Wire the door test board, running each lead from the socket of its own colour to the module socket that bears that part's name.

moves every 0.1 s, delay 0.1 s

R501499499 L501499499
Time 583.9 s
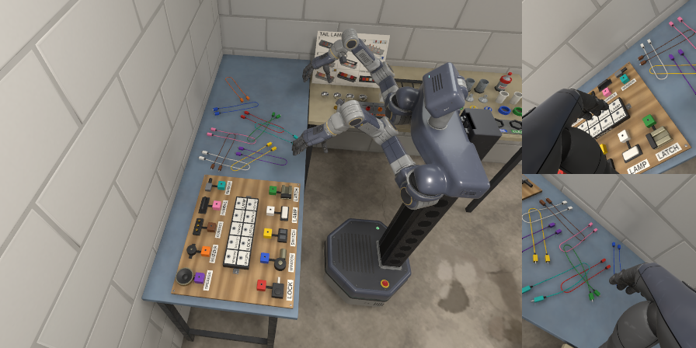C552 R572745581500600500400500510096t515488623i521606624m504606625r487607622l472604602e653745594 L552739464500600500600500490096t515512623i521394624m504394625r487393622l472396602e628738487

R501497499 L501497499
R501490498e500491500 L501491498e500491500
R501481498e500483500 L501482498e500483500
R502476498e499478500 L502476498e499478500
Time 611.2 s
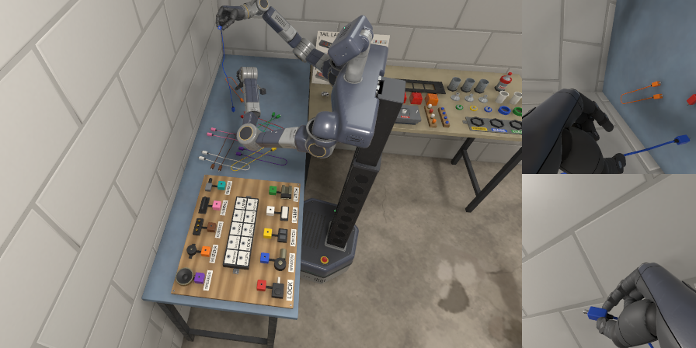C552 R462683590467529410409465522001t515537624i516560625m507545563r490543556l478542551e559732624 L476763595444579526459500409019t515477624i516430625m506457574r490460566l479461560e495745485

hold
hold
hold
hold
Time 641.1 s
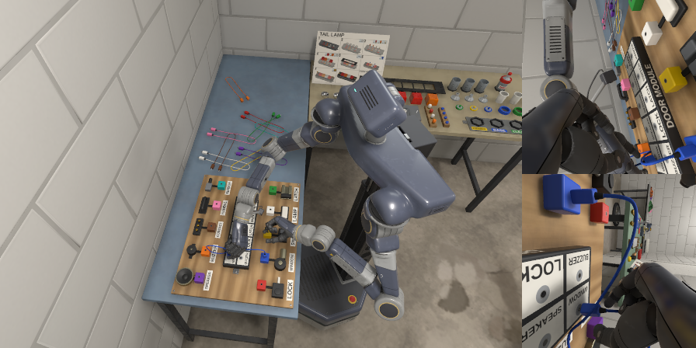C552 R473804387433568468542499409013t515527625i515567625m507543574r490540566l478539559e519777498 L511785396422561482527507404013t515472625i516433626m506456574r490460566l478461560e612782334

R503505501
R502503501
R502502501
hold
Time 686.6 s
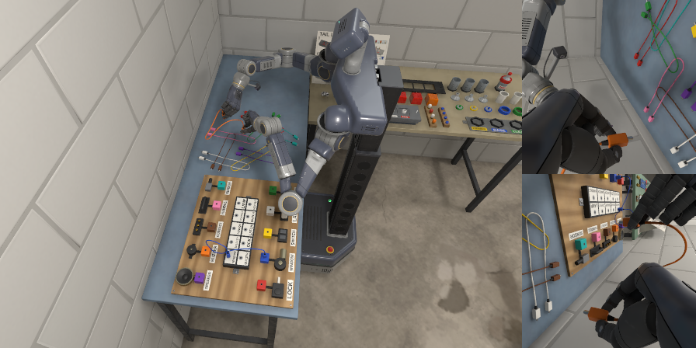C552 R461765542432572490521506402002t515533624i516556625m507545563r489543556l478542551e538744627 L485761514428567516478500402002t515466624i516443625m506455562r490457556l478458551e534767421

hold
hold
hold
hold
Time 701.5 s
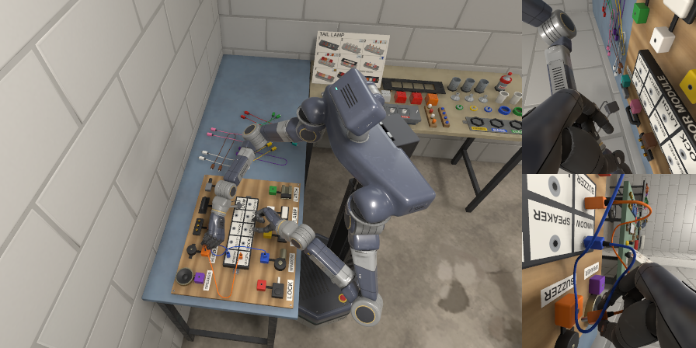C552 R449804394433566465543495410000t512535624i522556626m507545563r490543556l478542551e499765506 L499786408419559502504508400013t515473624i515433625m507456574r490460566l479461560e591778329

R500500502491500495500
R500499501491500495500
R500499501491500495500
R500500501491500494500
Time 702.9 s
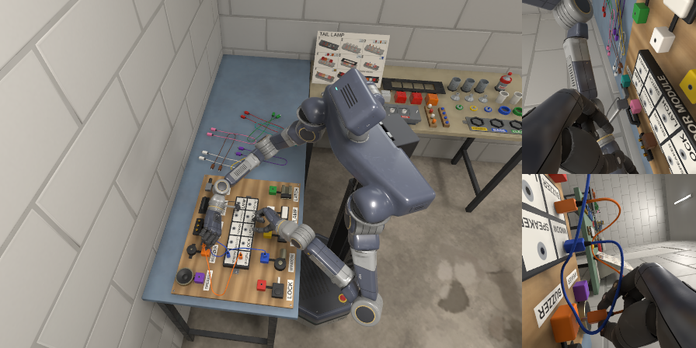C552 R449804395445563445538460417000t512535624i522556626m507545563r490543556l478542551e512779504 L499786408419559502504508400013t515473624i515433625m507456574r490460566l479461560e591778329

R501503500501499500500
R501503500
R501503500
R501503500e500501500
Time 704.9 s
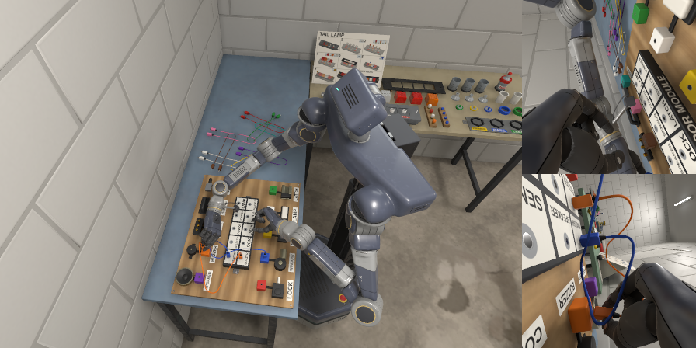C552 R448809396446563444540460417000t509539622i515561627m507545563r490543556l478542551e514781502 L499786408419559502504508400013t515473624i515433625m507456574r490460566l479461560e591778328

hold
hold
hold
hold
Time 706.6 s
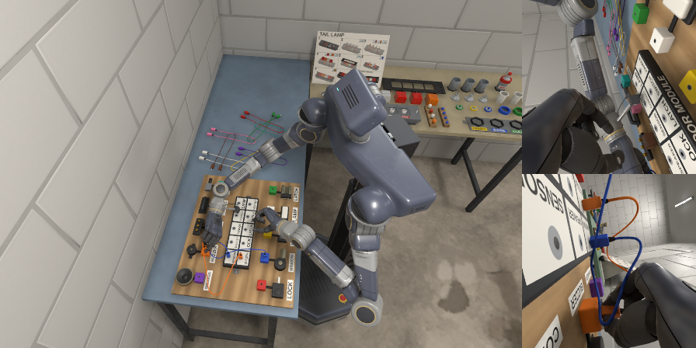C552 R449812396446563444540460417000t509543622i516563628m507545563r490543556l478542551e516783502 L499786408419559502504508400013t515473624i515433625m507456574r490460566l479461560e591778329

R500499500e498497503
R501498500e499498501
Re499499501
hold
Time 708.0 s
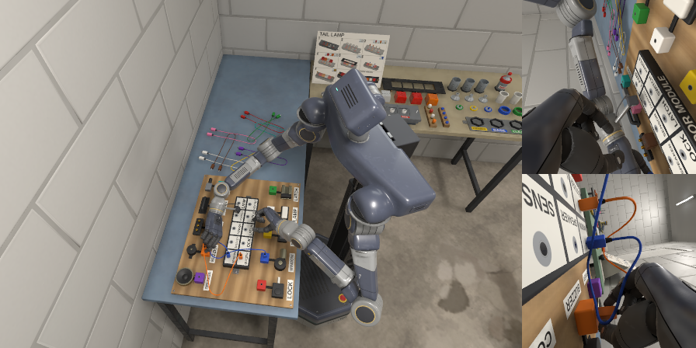C552 R449811396445563445539461417006t512534623i515566625m507544572r490541563l478539558e515782503 L499786408419559502504508400013t515473624i515433625m507456574r490460566l479461560e591778329

Rt507487502i500500501r500500502
Rt508486502r500500502
Rt508486502
Rt509486503i500499500r500499501l501500500
Rt509486503r500499501
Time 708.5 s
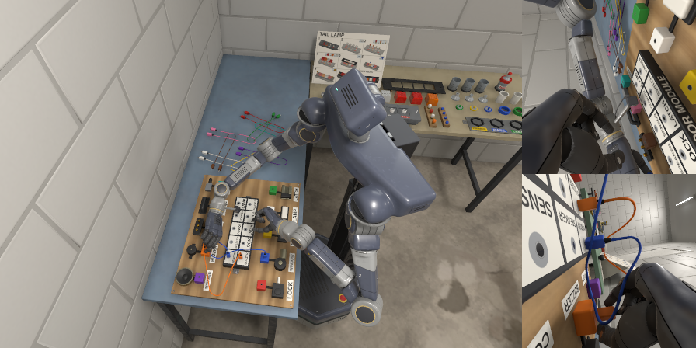C552 R449811396445563445539461417010t512530623i515567626m507543574r490541565l478539559e515782503 L499786408419559502504508400013t515473624i515433625m507456574r490460566l479461560e591778329

Rt510486503
Rt510485503
Rt511485503
hold
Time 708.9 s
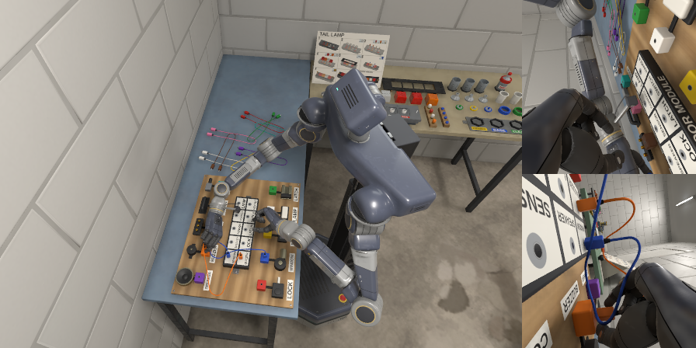C552 R449810396445563445540461417011t513529623i515567626m507543574r490540566l479539559e515782503 L499786408419559502504508400013t515473624i515433625m507456574r490460566l479461560e591778329

Rt511484503
R501504502t512484502 L499499500
R501499502 L493495496499500498500
R503492504t512484502 L486489491499499496500
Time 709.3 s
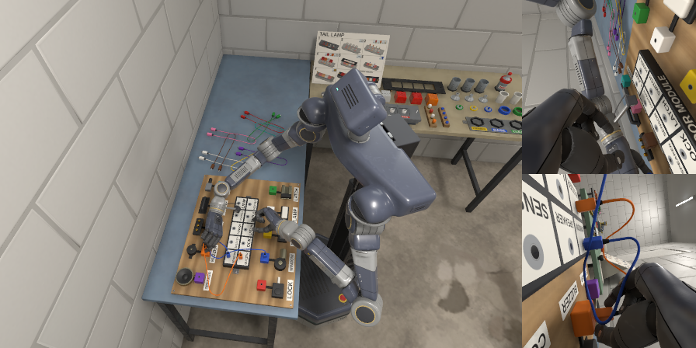C552 R449810396445563445540461417013t514528625i515567626m507543574r490540566l479539559e515782503 L499785407420559501504508400013t515473624i515433625m507456574r490460566l479461560e591778328

R507481509t506491501 L477481486499498494500
R513468514t494508499i500499500e501489523 L471474481498497492500
R520466523t491512499e508488530 L467470478498497491500
R525468532t492511498e518490534 L463468476498496491500
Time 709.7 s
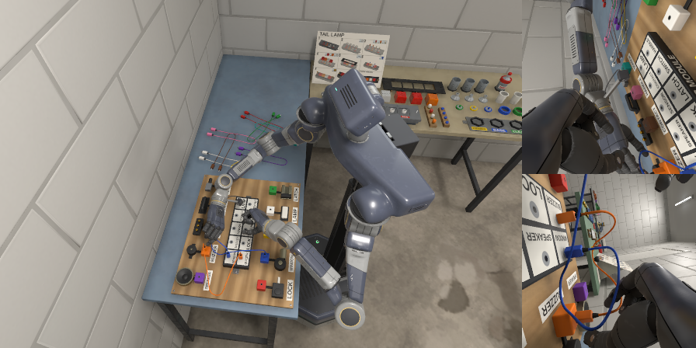C552 R453800401445563445539461417021t521519626i515567626m507543574r490540566l479539559e515779509 L488777400427568498507505400013t515473624i515433625m507456574r490460566l479461560e576774325

R528470538e525491535 L463467476498496492500
R529471540500500499500e528489534 L466469479498497492500
R523473537502502496500e519482532 L475477484499498494500
R515478532505504492500 L484485489499498497500
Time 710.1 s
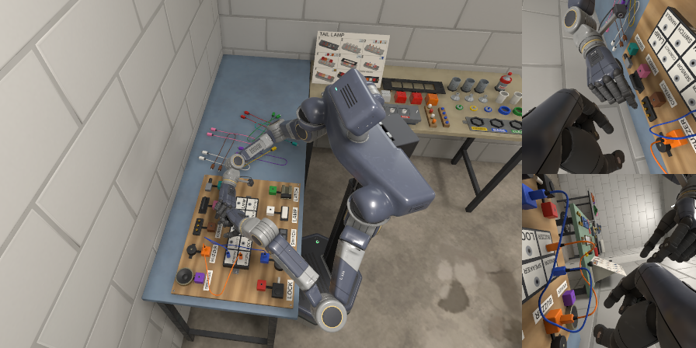C552 R464787418446564446538461416013t515527624i515566626m507543574r490540566l479539559e525774525 L472764390437577492512500401013t515473624i515433625m507456574r490460566l479461560e555757319

R506488524510507486500 L493493494
R498496518513510481500 L499498498500499500500
R492499514514511479500 L501500499500500500500
R490501513514512478500e466458502
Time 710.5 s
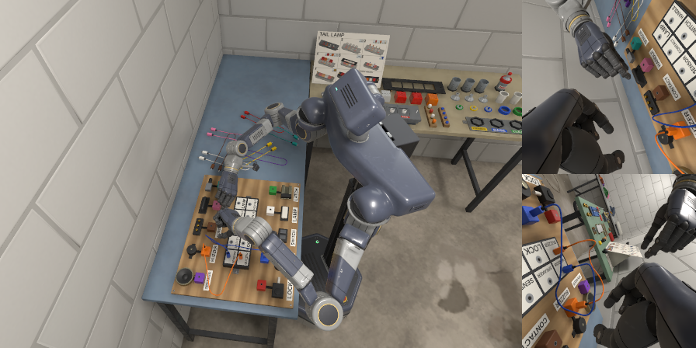C552 R466783429457583463519468407013t515527624i515566626m507543574r490540566l479539559e522759536 L469761388439578491514500401013t515473624i515433625m507456574r490460566l479461560e551753319

R489502513514514478500e468460497
R489502513513515479500e473466495
R488503511509518483500e480475494
R487502509505522487500e487482495
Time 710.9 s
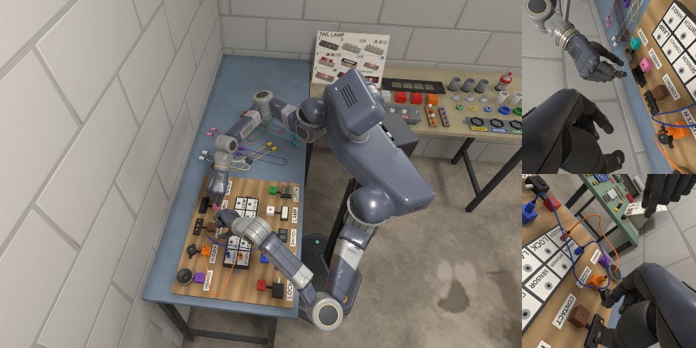C552 R461785435482598488490486401013t515527624i515566626m507543574r490540566l479539559e509742535 L469761388439578491514500401013t515473624i515433625m507456574r490460566l479461560e551753319

R486502507502526491500e492486497
R485503506501528493500
R484502506500529494500 L501500500
R484502505500529495500
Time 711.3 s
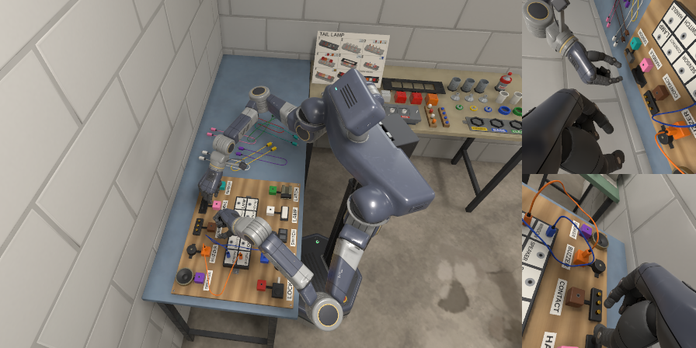C552 R454786439493600497451494413013t515527624i515566626m507543574r490540566l479539559e505736534 L469761388439578491514500401013t515473624i515433625m507456574r490460566l479461560e551753318

R484503505500529495500
R484502505499529495500
R487502506497529496500e493503492
R491502507495529498500
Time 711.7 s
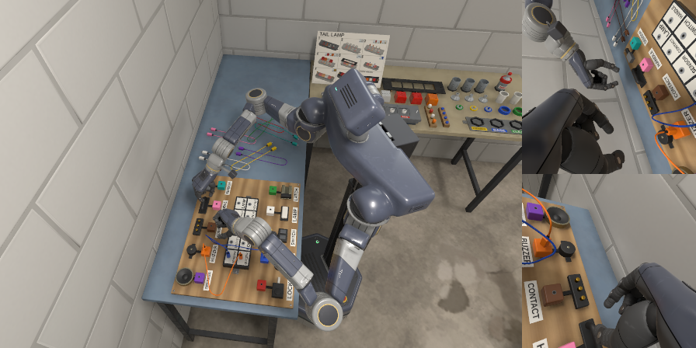C552 R447788441500600497418498442013t515527624i515566626m507543574r490540566l479539559e501736531 L469761388439578491514500401013t515473624i515433625m507456574r490460566l479461560e551753319

R496501507492528500500
R500500508490527502500
R502500508488526504500
R502501508488526505500e513528500
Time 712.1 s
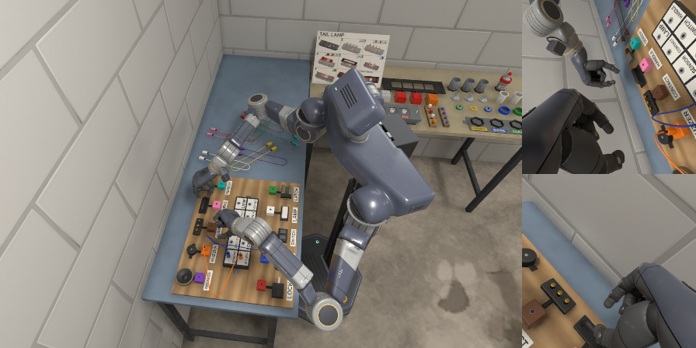C552 R445788444495599485402493482013t515527624i515566626m507543574r490540566l479539559e503743530 L469761388439578491514500401013t515473624i515433625m507456574r490460566l479461560e551753319

R502502507488526505500e512528496
R503501507487526505500e512530492
R503501507487527504500e511530489
R503502507488527504500e509529486
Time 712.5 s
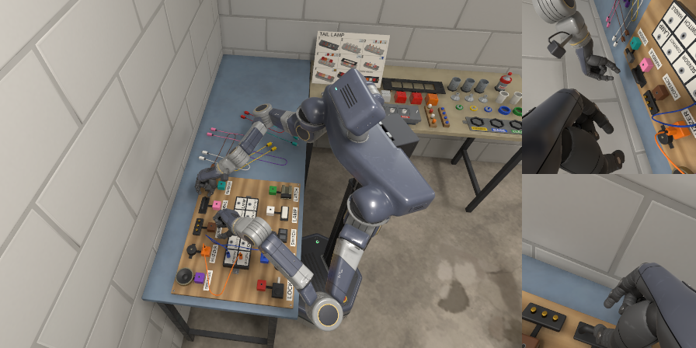C552 R445789447479593471404486524013t515527624i515566626m507543574r490540566l479539559e509756529 L469761388439578491514500401013t515473624i515433625m507456574r490460566l479461560e551753319

R503502506488526505500e508527484
R503502506488526505500e507526482
R503501507488526504500e505524479
R503501506488526504500e504522478
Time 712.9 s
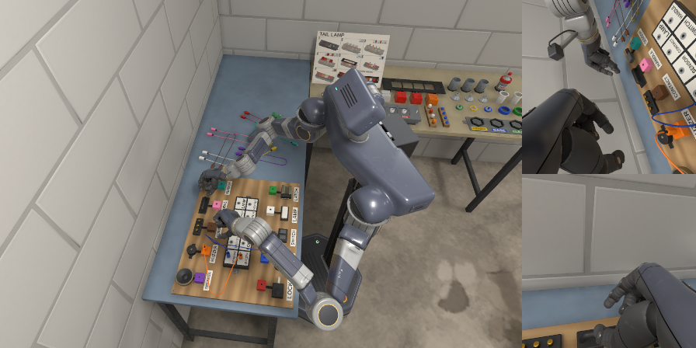C552 R445790450460585466423489562013t515527624i515566626m507543574r490540566l479539559e514768523 L469761388439578491514500401013t515473624i515433625m507456574r490460566l479461560e551753319

R503502506488525505500e503519478
R502502505489523504500e501516479
R502501504492518503500e500511483
R502500502495512502500
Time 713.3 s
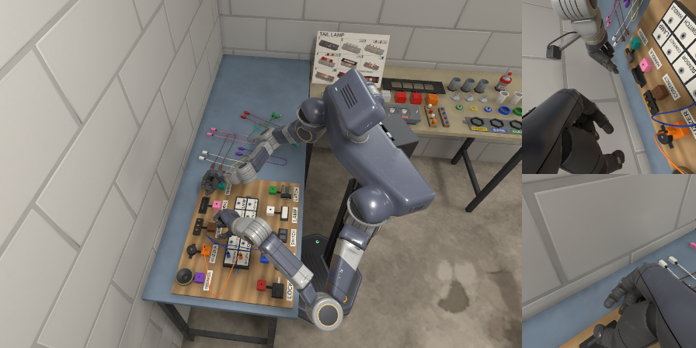C552 R445790453443576470451498587013t515527624i515566626m507543574r490540566l479539559e515777513 L469761388439578491514500401013t515473624i515433625m507456574r490460566l479461560e551753319

R501500501
R501500501499501500500
hold
hold
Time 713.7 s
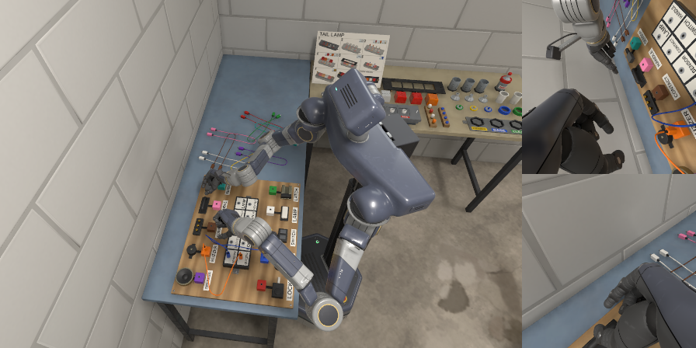C552 R445790453440575471458501591013t515527624i515566626m507543574r490540566l479539559e516779510 L469761388439578491514500401013t515473624i515433625m507456574r490460566l479461560e551753319

B500499499
B499493493
B496482481
B492469466
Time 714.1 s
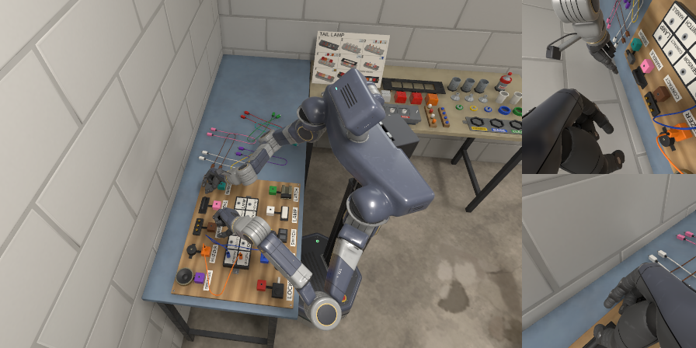C552 R445790456440575473459500591013t515527624i515566626m507543574r490540566l479539559e516779512 L468762390438578493512500401013t515473624i515433625m507456574r490460566l479461560e550753320

B489458454
B487450445
B486445440
B485443437
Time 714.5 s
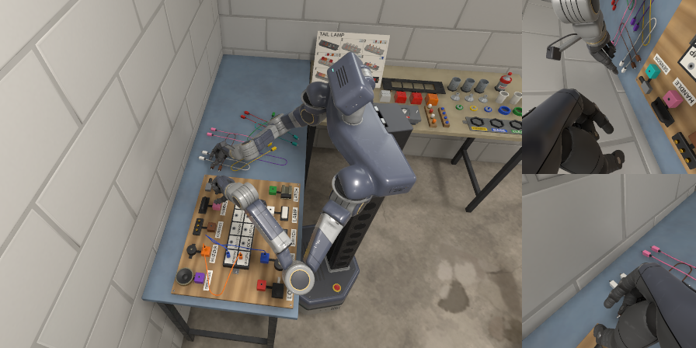C552 R450790499436575482473501596013t515527624i515566626m507543574r490540566l479539559e527779539 L463761431438578502497500400013t515473624i515433625m507456574r490460566l479461560e534753344

B485444438
B486448442
B488455449
B490464459
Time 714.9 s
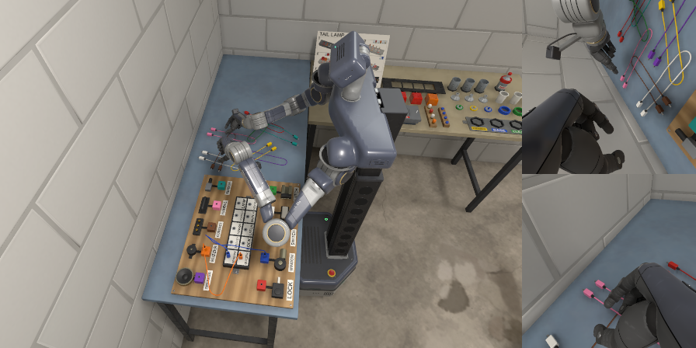C552 R464790549434575493491501600013t515527624i515566626m507543574r490540566l479539559e547779574 L464761480439578513479499402013t515473624i515433625m507456574r490460566l479461560e519753381

B494475472
B497488486
hold
hold
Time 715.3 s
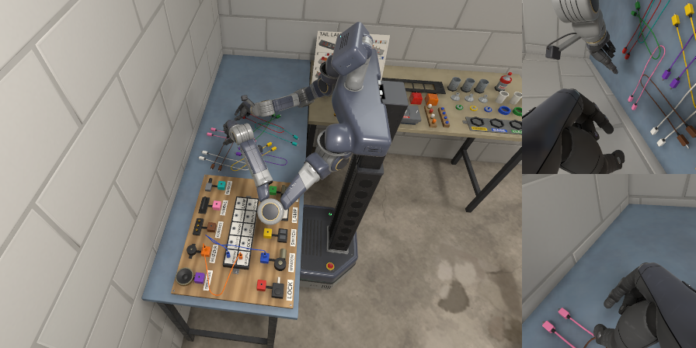C552 R473790568434575498498501600013t515527624i515566626m507543574r490540566l479539559e560779590 L467761498440578517472499404013t515473624i515433625m507456574r490460566l479461560e514753400

hold
hold
hold
hold
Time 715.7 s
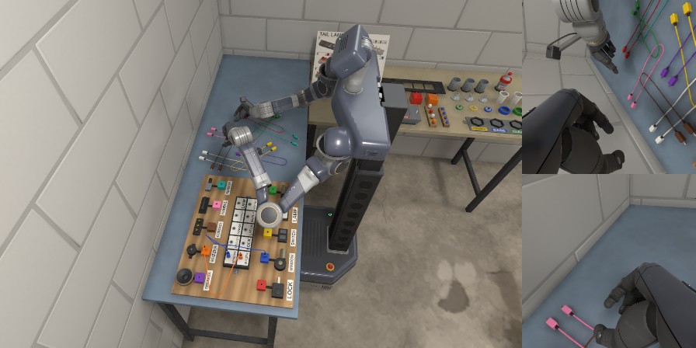C552 R472790566434575499498500600013t515527624i515566626m507543574r490540566l479539559e560779589 L467761496440578517472500404013t515473624i515433625m507456574r490460566l479461560e513753400

hold
hold
hold
R500500500
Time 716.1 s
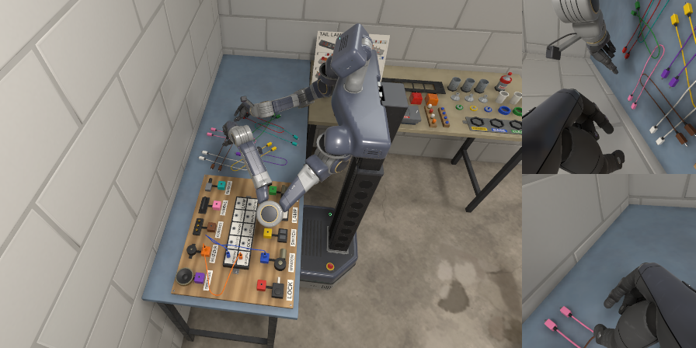C552 R472790566434575498498501600013t515527624i515566626m507543574r490540566l479539559e560779589 L467761497440578517472500404013t515473624i515433625m507456574r490460566l479461560e513753400

R496504502500502500500
R490509503500504500500
R482516504500506500500
R474521506500508501500
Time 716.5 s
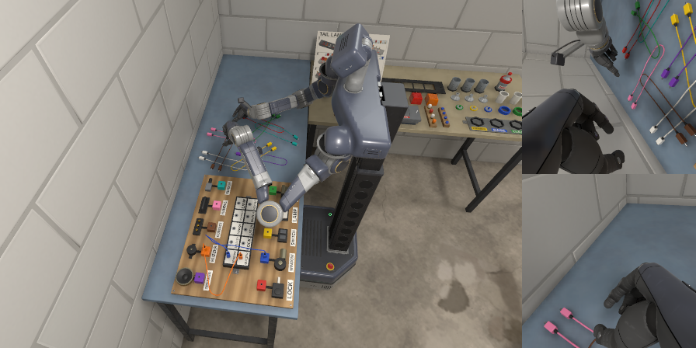C552 R469793567434575501503501600013t515527624i515566626m507543574r490540566l479539559e558779588 L467761497440578517472500404013t515473624i515433625m507456574r490460566l479461560e514753400

R470525507500509501500e475496489
R468527507501510500500e471493488
R468527508501510500500e470492484
R470526507500510501500e471492482
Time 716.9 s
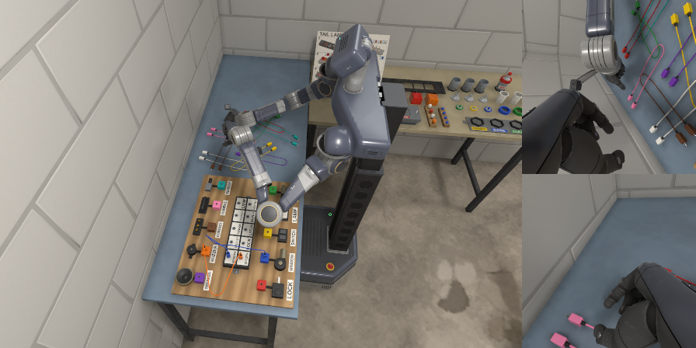C552 R455805571435575511517500599013t515527624i515566626m507543574r490540566l479539559e548777583 L467761497440578517472500404013t515473624i515433625m507456574r490460566l479461560e513753400

R475524506500508501500e475492483
R480522505500506500500
R486519504
R492516503
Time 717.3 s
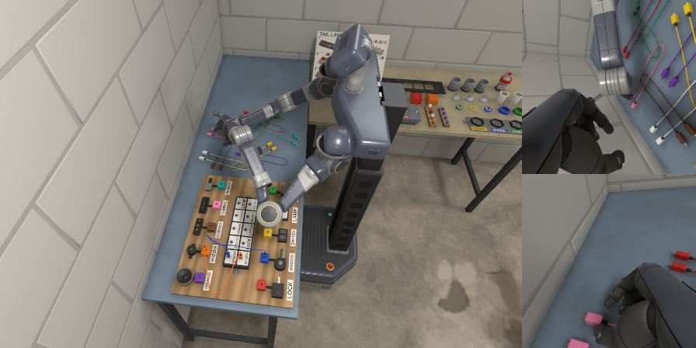C552 R444816574436575519528500596013t515527624i515566626m507543574r490540566l479539559e537774575 L467761497440578517472500404013t515473624i515433625m507456574r490460566l479461560e513753400

R496511502
R499507501
hold
R501501500
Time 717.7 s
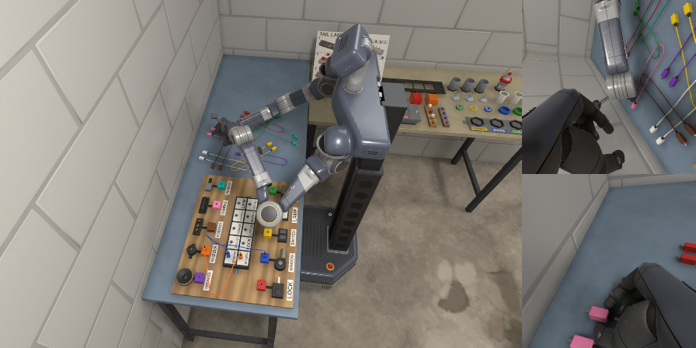C552 R442821574436574519528500596013t515527624i515566626m507543574r490540566l479539559e535774573 L467761497440578517472500404013t515473624i515433625m507456574r490460566l479461560e514753400

hold
hold
R500500501500501500500
Ri500500499
R500500501500501500500
